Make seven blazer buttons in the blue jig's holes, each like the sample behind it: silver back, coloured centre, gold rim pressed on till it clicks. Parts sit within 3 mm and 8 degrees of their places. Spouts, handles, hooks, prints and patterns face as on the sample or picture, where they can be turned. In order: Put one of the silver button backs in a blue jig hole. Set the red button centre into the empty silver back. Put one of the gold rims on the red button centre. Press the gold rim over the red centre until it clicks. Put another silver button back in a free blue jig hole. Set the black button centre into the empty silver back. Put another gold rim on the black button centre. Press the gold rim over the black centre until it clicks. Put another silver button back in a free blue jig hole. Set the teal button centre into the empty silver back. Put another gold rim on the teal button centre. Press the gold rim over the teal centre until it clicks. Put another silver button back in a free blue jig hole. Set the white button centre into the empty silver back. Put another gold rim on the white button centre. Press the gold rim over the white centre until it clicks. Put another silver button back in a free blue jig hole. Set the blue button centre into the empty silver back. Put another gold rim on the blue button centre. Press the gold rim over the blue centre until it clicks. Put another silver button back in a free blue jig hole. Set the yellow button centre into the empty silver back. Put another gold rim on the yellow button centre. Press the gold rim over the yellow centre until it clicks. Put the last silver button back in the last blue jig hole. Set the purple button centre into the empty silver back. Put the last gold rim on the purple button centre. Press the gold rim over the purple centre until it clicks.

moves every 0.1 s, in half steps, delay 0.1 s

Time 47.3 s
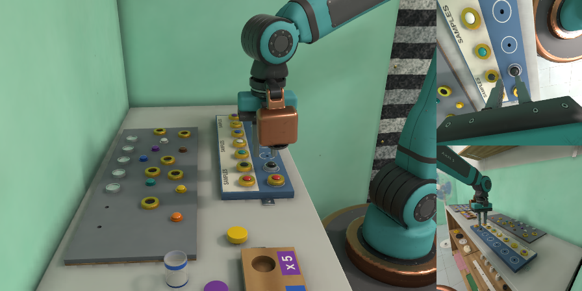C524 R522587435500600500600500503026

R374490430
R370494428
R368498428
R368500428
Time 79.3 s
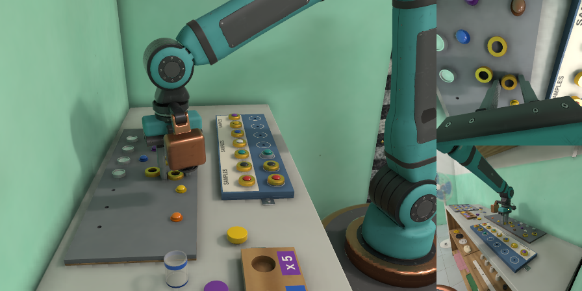C524 R477597432500600500596500529033

hold
hold
hold
R502474501
R505452504
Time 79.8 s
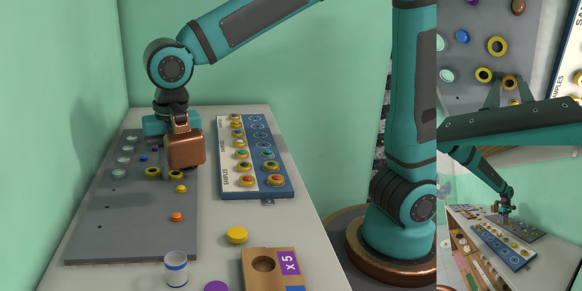C524 R477597432500600500596500529032

R524438511500504500500
R548442521500508500500
R581454535500512500500
R610468546500516500500
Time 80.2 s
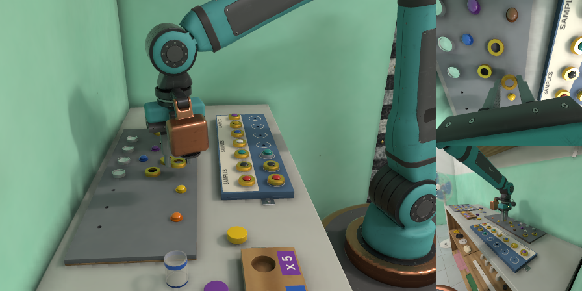C524 R480590433500600500596500528032

R629482553500518500500
R637492556500520500500
R639498557500520500500
R638500556500520500500
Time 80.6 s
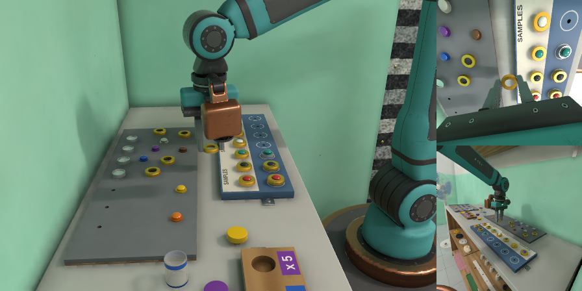C524 R498586441500600500598500518032

R629502553500520500500
R615504547500518500500
R589506537500514498500
R564506525
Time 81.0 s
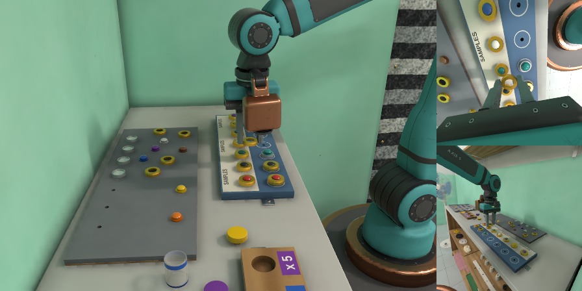C524 R519587450499600500600501508032

R537504514
R520502507500502500500
hold
hold
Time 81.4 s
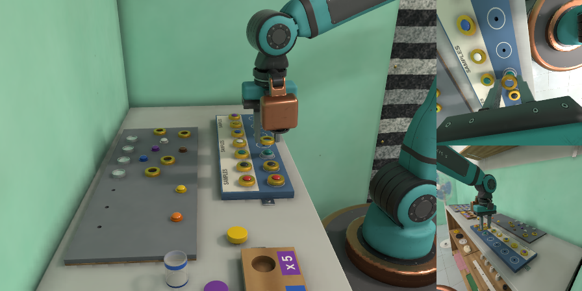C524 R527588453500600500600500504032

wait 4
R500498498
hold
hold
hold
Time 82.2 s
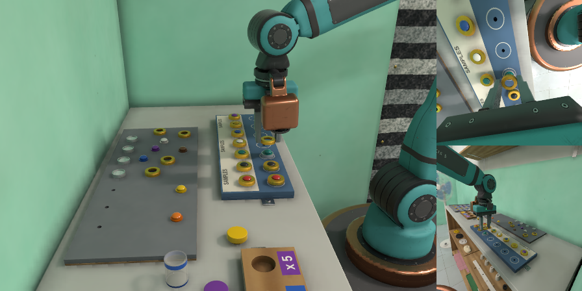C524 R527588453500600500600500504032

R502514500
R502530500
R502538502
R502536502
R502526500
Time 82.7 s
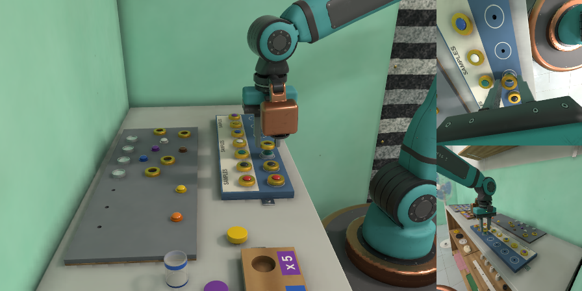C524 R527591453500600500600500504032

R502518500
R502510500
hold
hold
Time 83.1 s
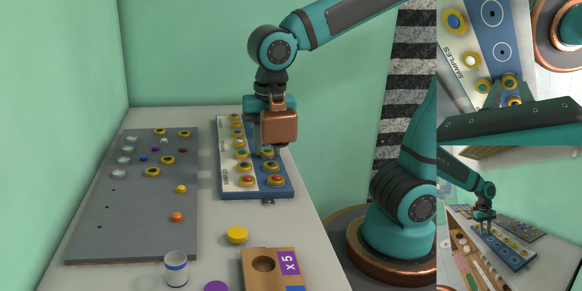C524 R527595453500600500600500504032

hold
R502498500500500500510
R502498500500500500509
hold
hold
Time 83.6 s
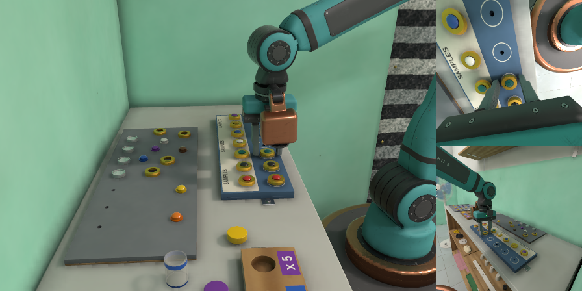C524 R527595453500600500600500504041

R502492500
R502480500
R502476500
R500480498
hold
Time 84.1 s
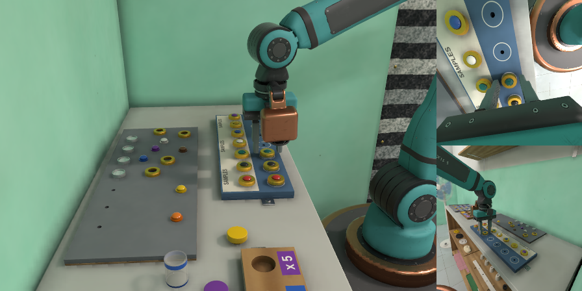C524 R527594453500600500600500504041

R500494498
hold
R502498500500500500481
R502498500
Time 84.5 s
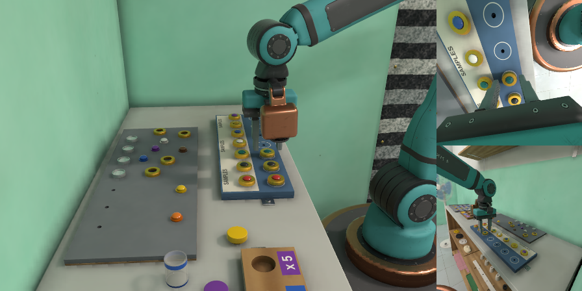C524 R527592453500600500600500504041

hold
hold
R502500500
R502508500
R502518500
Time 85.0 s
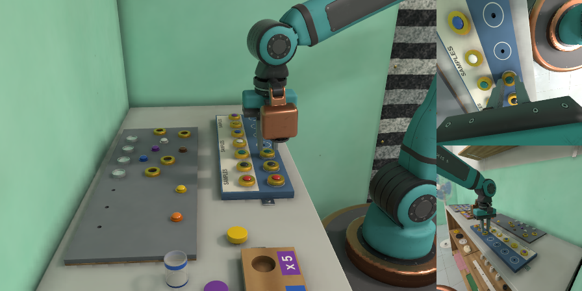C524 R527593453500600500600500504022

R502528500
R502534500
R502534500
hold
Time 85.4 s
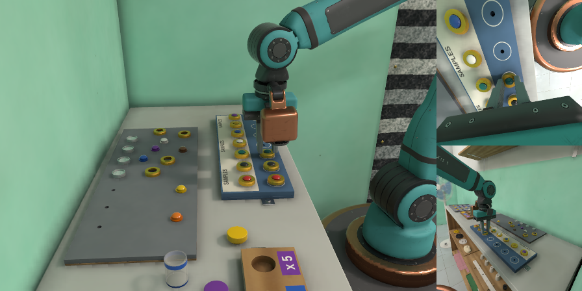C524 R527594453499600500600501504022

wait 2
R502498500
R498468500
R482452495
R458444490
R427458481
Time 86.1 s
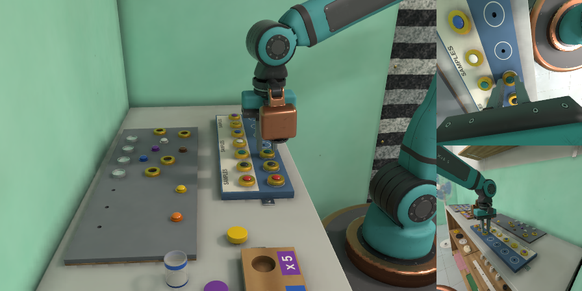C524 R526591453500600500600500504022

R399474476500500500515
R379486472
R373494469
R371496469
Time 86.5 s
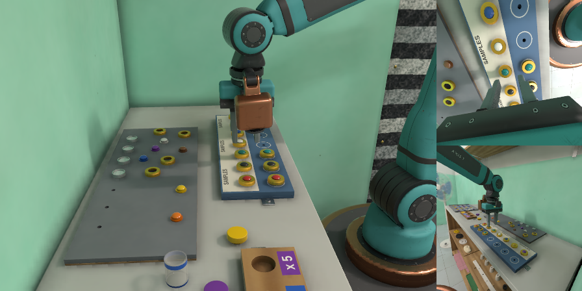C524 R512586449500600500600500504037

R371498469
R369498469
R369498469
R371498469
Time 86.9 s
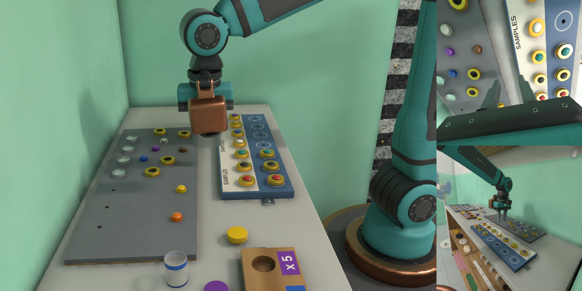C524 R491586444501600500600499504037

R371500469
R371500469
R371502469
R381506472
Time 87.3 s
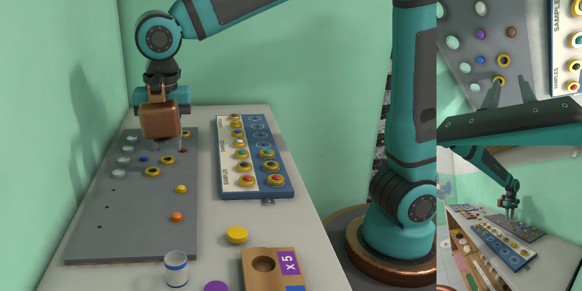C524 R470586439501600500600499504037

R395510476
R419512481
R442512488
R466508493
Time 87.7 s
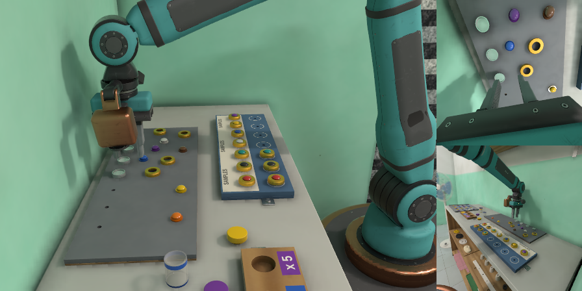C524 R452588435501600500600499504037

hold
hold
hold
hold
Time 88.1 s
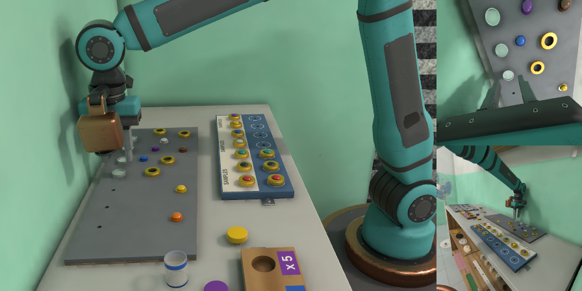C524 R448589434500600500600500504037

R500516502
R498532504
R498542504
R500538502
R502528502
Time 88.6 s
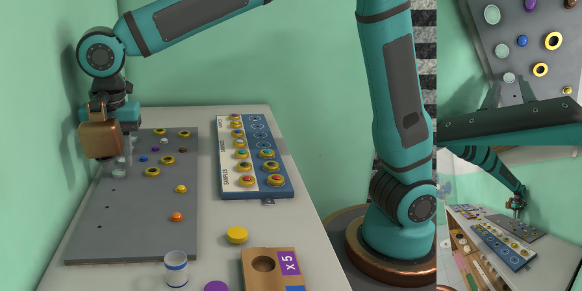C524 R447593434500600500600500504037

R502518502
hold
hold
hold
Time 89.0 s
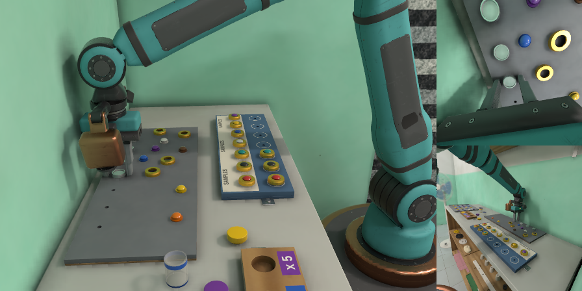C524 R447597434500600500600500504037

R502498500500500500463
hold
hold
hold
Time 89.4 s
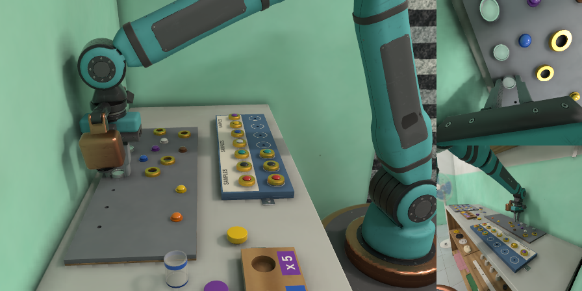C524 R447597434500600500600500504027

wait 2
R502474502
R506450502
R524432511
R545430520
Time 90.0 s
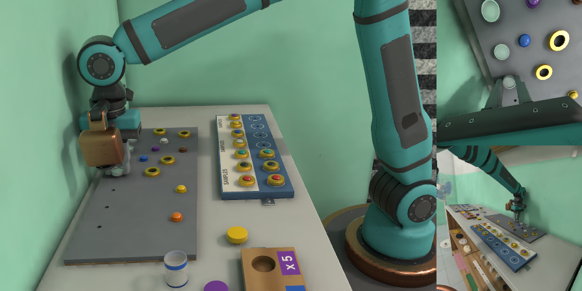C524 R447595434500600500600500504026

R579444535
R604460546
R624476553
R630488555
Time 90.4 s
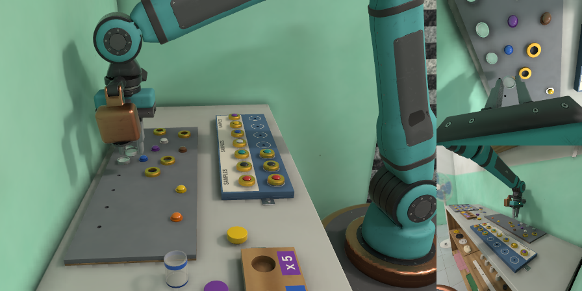C524 R457586438500600500600500504026

R634494557
R634498557
R634498555
R634498555
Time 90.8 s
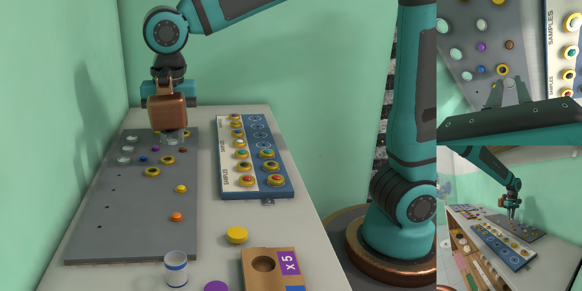C524 R478584447500600500600500504026

R634498557
R634498557
R632500555
R630504555
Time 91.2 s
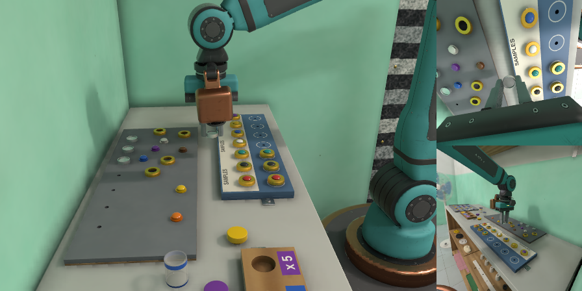C524 R499584456500600500600500504026

R622510551
R610514546
R587518535
R563520524
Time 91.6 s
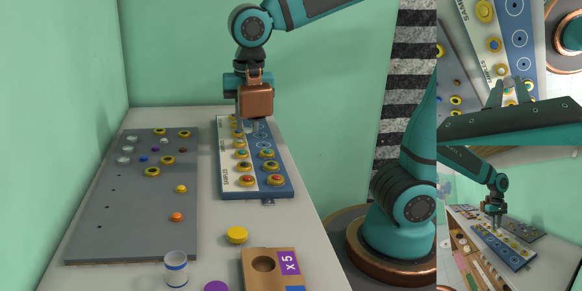C524 R519586464500600500600500504026

R536516513
R518508507
hold
hold
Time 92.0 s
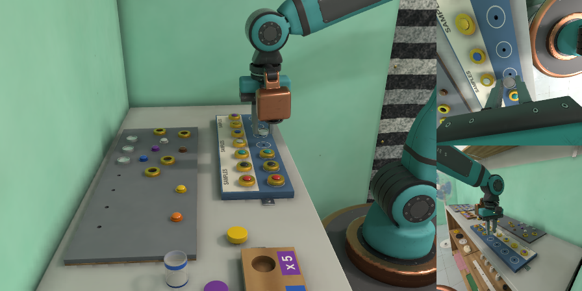C524 R526589468500600500600500504026

hold
hold
R502514500
R504530500
R504538500
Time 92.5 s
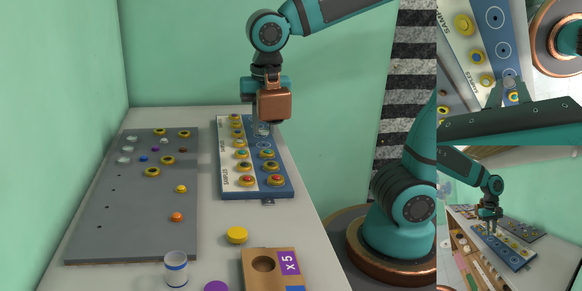C524 R527589468500600500600500504026

R502536500
R502526500
R502518500
R502510500
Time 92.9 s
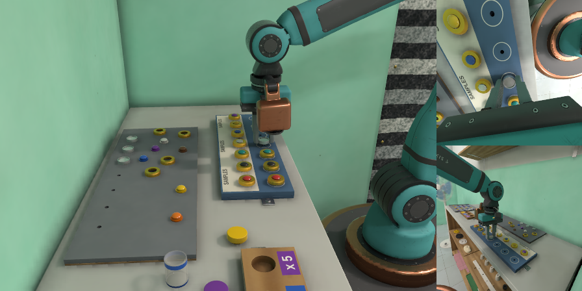C524 R527595468500600500600500504026

hold
hold
hold
R500500500500500500511
hold
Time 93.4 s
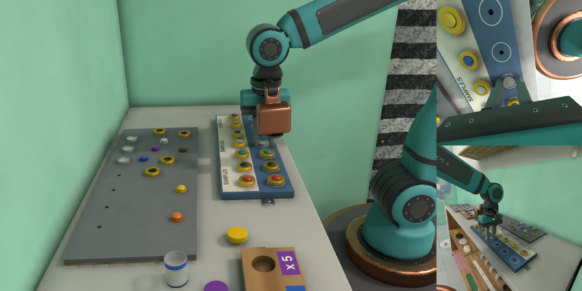C524 R527597468500600500600500504026

hold
hold
R502488498
R502470498
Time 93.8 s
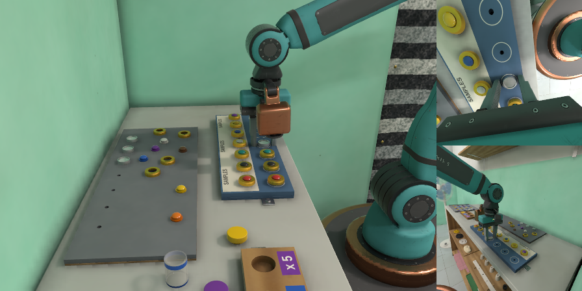C524 R527597468500600500600500504037

R492452502
R470442505
R440448508
R405460512
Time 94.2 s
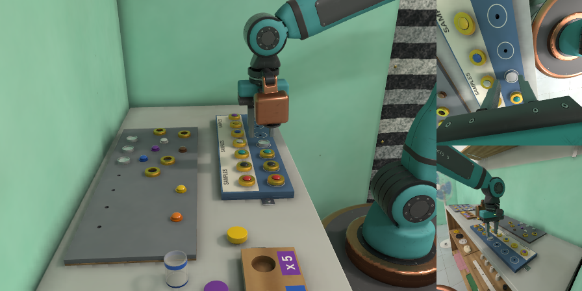C524 R524590468500600500600500504037

R383476516500500500489
R369488517
R367494517
R365496517
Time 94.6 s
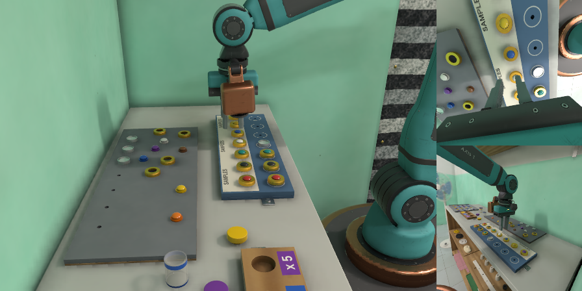C524 R506586470501600500600499504026

R365498519
R365502519
R371504517
R381508516
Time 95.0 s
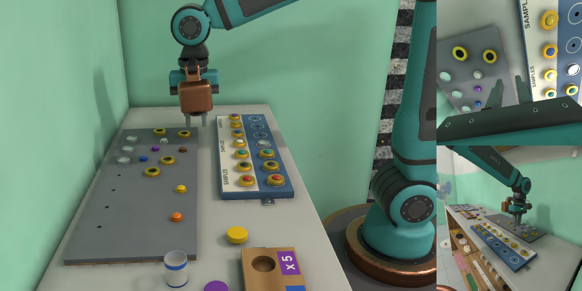C524 R484586473501600500600499504026

R401510512
R426510511
R454508506
R476504505
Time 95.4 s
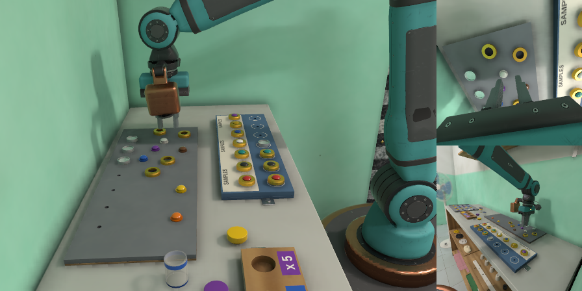C524 R468588475501600500600499504026

hold
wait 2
R502498500
hold
R502508500
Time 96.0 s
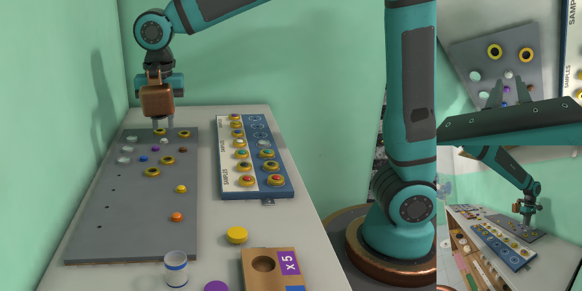C524 R466588476500600500600500504026

R500526500
R500538500
R500540500
R502532500
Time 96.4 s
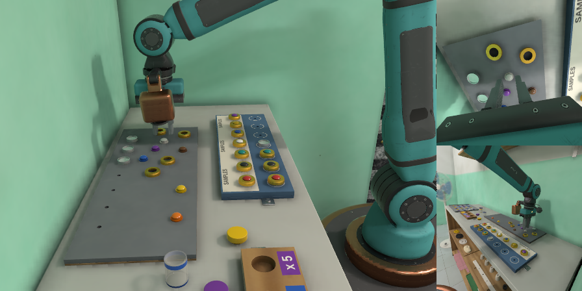C524 R466593476500600500600500504026

R502524500
hold
R500506502
hold
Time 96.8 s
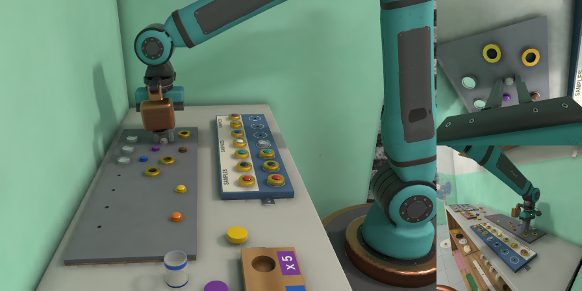C524 R466597476500600500600500504026

R502500500500500500495
R502498500
R502498500500500500495
hold
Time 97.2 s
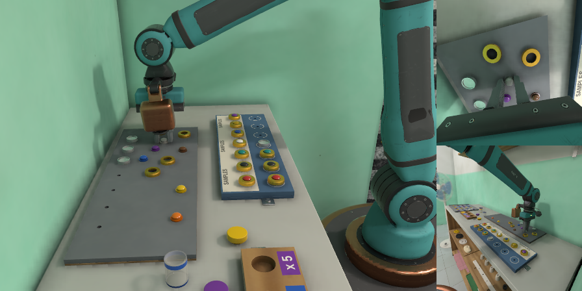C524 R466597476500600500600500504016

R502498500500500502495
hold
R502498500500500500495
hold
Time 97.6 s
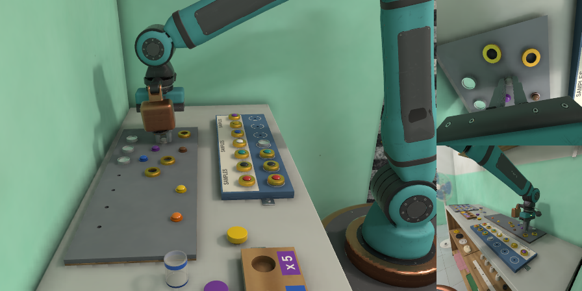C524 R466597476500600500600500504016

hold
hold
R502474500
R506452500
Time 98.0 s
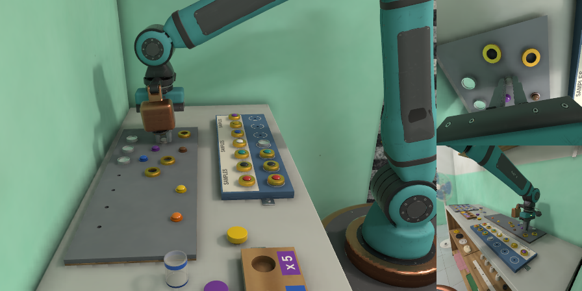C524 R466597476500600500600500504016

R524438497
R548440494
R582454489
R609468486
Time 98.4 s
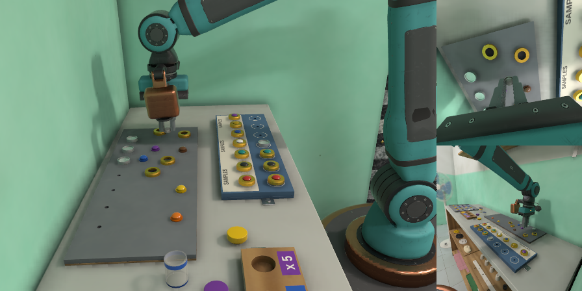C524 R470589475500600500600500504016

R627482485
R635490483
R639496481
R639498481
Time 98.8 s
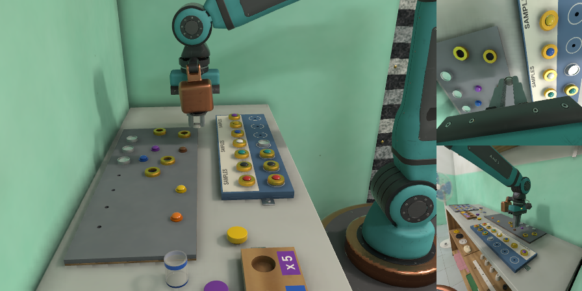C524 R489586473500600500600500504016

R639500481
R637502483
R629506485
R615510486
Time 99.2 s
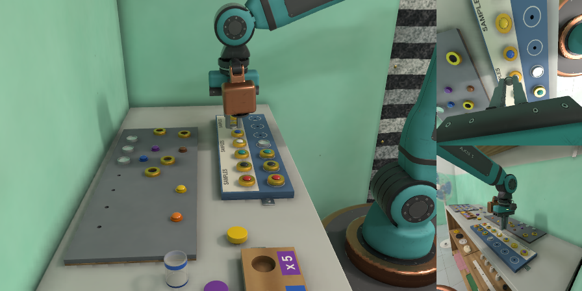C524 R511586470500600500600500504016

R591512487
R564512490
R538508495
hold
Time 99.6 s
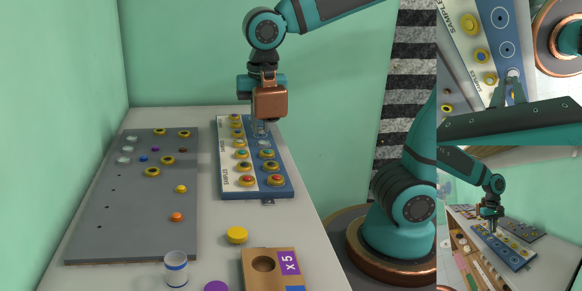C524 R525588468500600500600500504016

hold
hold
hold
R504512500
R504526500
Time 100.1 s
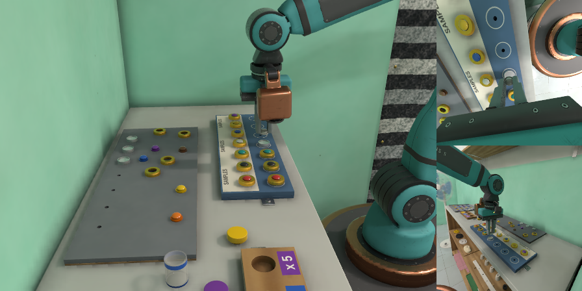C524 R527588468500600500600500504016

R504532500
R502528500
R502520500
R502514500
